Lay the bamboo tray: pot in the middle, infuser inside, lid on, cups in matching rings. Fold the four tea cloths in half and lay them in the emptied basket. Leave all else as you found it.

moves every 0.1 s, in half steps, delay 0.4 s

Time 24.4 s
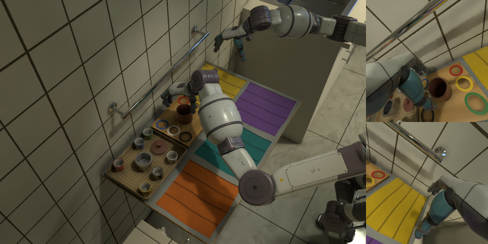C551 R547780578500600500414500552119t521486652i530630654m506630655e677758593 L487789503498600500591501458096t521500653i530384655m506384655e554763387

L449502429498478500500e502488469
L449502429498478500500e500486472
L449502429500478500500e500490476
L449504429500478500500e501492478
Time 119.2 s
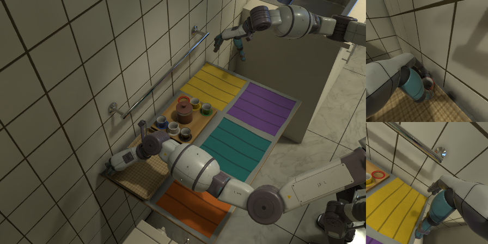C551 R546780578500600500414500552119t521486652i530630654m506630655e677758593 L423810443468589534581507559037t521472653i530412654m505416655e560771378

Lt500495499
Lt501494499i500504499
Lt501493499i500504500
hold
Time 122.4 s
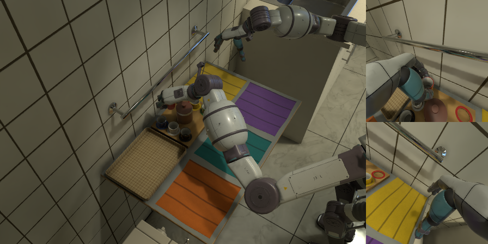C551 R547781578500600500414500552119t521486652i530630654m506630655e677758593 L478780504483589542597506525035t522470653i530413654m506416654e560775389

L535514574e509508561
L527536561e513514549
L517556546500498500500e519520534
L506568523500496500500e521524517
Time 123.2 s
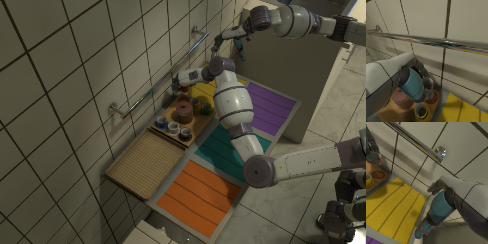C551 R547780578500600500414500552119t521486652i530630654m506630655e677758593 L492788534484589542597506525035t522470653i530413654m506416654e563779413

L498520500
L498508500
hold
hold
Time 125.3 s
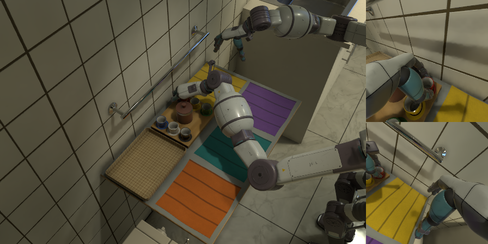C551 R546780578500600500414500552119t521486652i530630654m506630655e677758593 L490807534482589542596506528035t521470653i530413654m506416654e568785413

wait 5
Lt500492499i500505499m500503500
Lt500497500i500502500m500501500
Lt500501500i500499500m500499500
hold
Lt500501500i500499500
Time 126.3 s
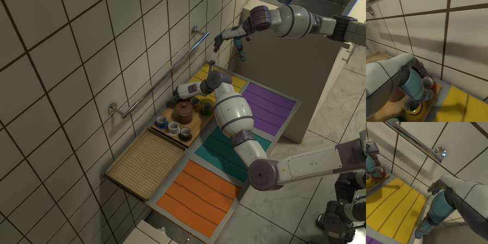C551 R546780578500600500414500552119t521486652i530630654m506630655e677758593 L490807534482589542596506528036t521470653i530413654m506416654e568785413

Li500499500m500499500
Lt500502500i500497500m500497500
Lt500506500i500494500m500491500
Lt500508500i500492500m500490500
Li500495500m500492500
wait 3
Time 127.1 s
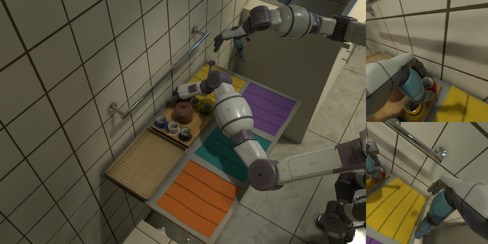C551 R546780578500600500414500552119t521486652i530630654m506630655e677758593 L490808534482589542596506528047t521476653i530407655m506409654e568785413

hold
R507502495t500503501i500497501m500497500 L500486500t500499500i500501500m500501500
R516502487t500506501i500494501m500493500 L500470502
R527504478t500509501i500491501m500490500 L503450504
R536504472t500510500i500490500m500489500 L509438503
R542506469500502500500t500510500i500490500m500489500 L524434496496508499500e481476495
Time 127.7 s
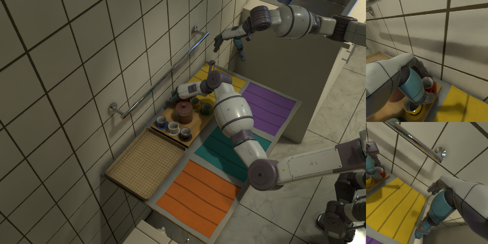C551 R546780578500600500414500552119t521486652i530630654m506630655e677758593 L490808534482589542596506528056t521480653i530404655m506403654e568785413

R544506467t500511500i500490500m500489500 L539440488491518497500
R543508463t500511500i500490500m500489500 L549450477489522496500
R541508462t500511500i500489500m500489500 L554460470489524496500
R539508460500500498500t500511500i500489500m500489500 L548472467488526498500
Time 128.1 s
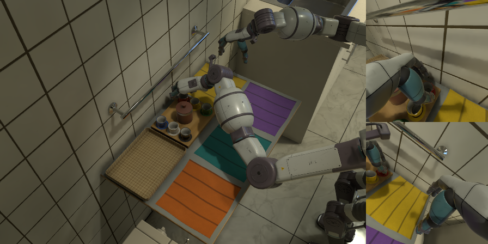C551 R552781573499600500414500552103t522496653i530620655m506620654e681759594 L491798535482589542596506528055t521479653i530404655m506404654e567783415

R536510458500502498500t500511500i500489500m500490500e512516496 L539484464488528498500e486486449
R532510457t500503500i500499500m500499500 L534492458488528498500e487484441
R530512455500502498500t501512499i500493499m500496499 L533496453488530498500e489484439
R527512453t500499500i500498500m500497500 L533498451488530500500e493486436
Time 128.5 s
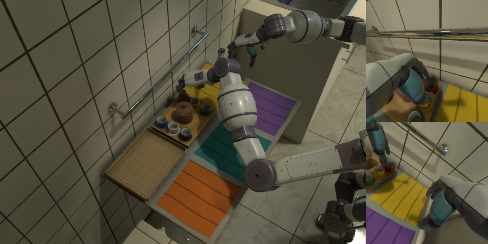C551 R561783566499600500415499552077t522509653i530606655m506606654e688761595 L501787530489592538599506513054t521479653i530404655m506404654e564780408

R525514452500502498500t500502500 L535502448486530500500e494486434
R523514450t500506500i500495500m500497500 L534502446486530498500
R521516450500502498500t499500500i501500500m499500500 L534502446488530498500
R517516449i500501500m500501500 L534502446488532500500
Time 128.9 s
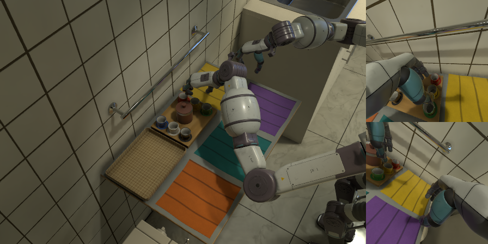C551 R569785557499600500416499554060t522518653i530598655m506599654e690764594 L510784522496595531599507492054t521479653i530404655m506404654e561777396

R512516448500502500500m500501500 L535502448488532500500
R508518448t500498500e480506491 L531504453488530498500
R504522449e475494498 L530510457488530498500
R497522450e469496493 L530518455488530500500
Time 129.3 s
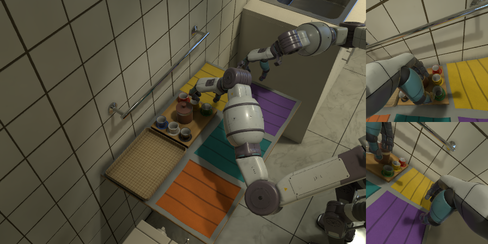C551 R574788546500600500416500555049t522524653i530593655m506595654e690767592 L517785510501598522595505470054t521479653i530404655m506404654e561774383

R490524449e464496491 L531528451490530503500
R486524449e461486494 L531536451492532503500
R485524452e459480496 L531542453494532503500
R481522456e457478496 L528544459495530505500
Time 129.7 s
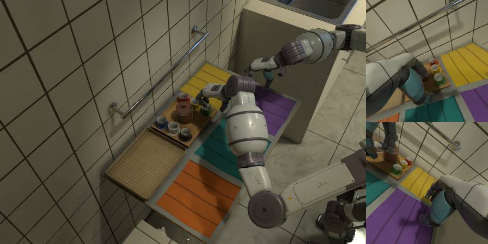C551 R576792535500600500417499556055t521520653i530596655m506596654e686768590 L525785500504599512586502449054t521479653i530404655m506404654e561770371

R482522460e459476496 L523544464495526505500
R485518468e463474497 L518536471496522503500
R490514475e475486496 L515528478496518501500
R493510481e483500492 L512522484498512500500
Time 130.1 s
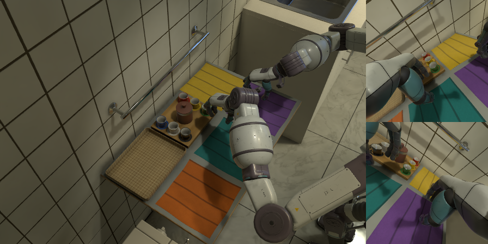C551 R574797524500600500417500555055t521520653i530596655m506596654e678766589 L532793489503600504572501431054t521479653i530404655m506404654e564767357

R494506489 L505512491498508500500
L503506495500504500500
R500500500
hold
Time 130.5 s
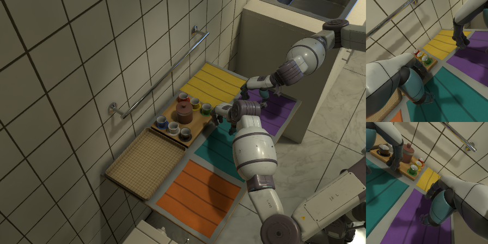C551 R571801517500600500417500556055t521520653i530596655m506596654e670762588 L536801483500600500559500419054t521479653i530404655m506404654e567765349

hold
B500500501
B500500511
B500500528
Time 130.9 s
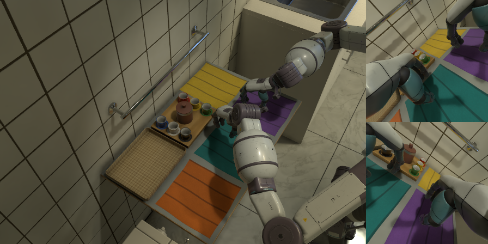C551 R570802515500600500417500555055t521520653i530596655m506596654e669762587 L537802481500600500556500417054t521479653i530404655m506404654e568765347

B500500545
B500500554
B500500552
B500500540
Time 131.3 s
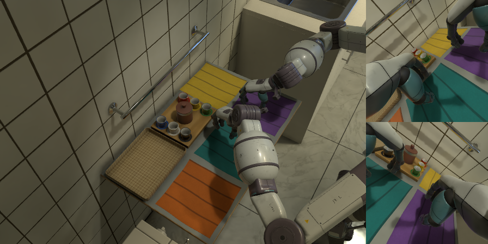C551 R569802513500600500416500554055t521520653i530596655m506596654e667762586 L536802478500600500558500419054t521479653i530404655m506404654e569765345

B500500520
hold
hold
hold
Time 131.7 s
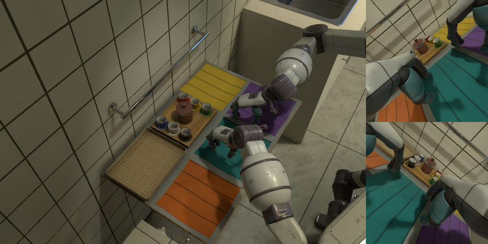C551 R558802491500600500408500540055t521520653i530596655m506596654e646762580 L531802452500600501570501428054t521479653i530404655m506404654e584765327

hold
R500500498
hold
hold
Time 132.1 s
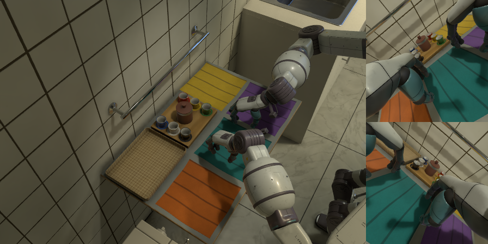C551 R558802489500600500408500539055t521520653i530596655m506596654e641762577 L531802449500600500571500429054t521479653i530404655m506404654e588765322

R502512500 L500510500
R504524497 L500522500
R504534497 L498530500
R504534497 L496530501
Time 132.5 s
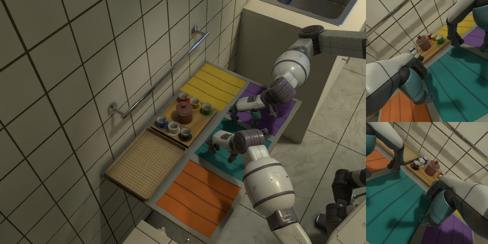C551 R558802488500600500408500539055t521520653i530596655m506596654e641762577 L531802449500600500571500430054t521479653i530404655m506404654e587765322

R504536497 L498532500
R504536499 L500532500
R504534499 L500530500
R504530497 L498526500
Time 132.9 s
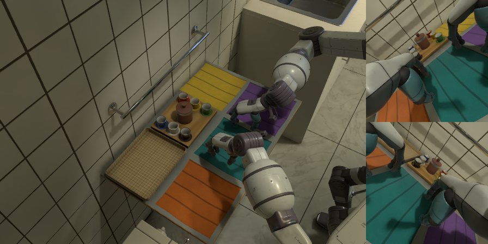C551 R558807488500600500408500539055t521520653i530596655m506596654e642764577 L531807449500600500571500430054t521479653i530404655m506404654e588766323

R504522497 L498518500
R502514500 L500512500
hold
hold
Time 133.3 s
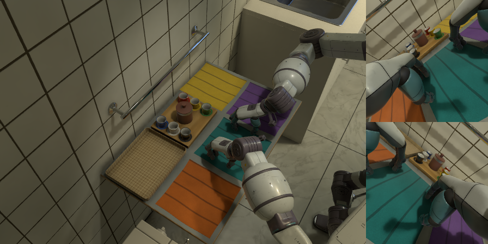C551 R559815488500600500408500539055t521520653i530596655m506596654e644767577 L530813449500600500571500430054t521479653i530404655m506404654e590769323

hold
L500502500
R500504500 L500504500
Rt500501500 L500506500
